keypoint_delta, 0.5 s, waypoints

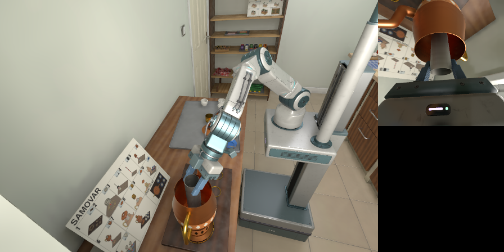R -36 518 363, -50 82 -26, 46 0 -89, 50. Camera 827, -5 61 79, 100 8 0

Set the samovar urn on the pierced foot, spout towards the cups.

R502498501503499491495499508
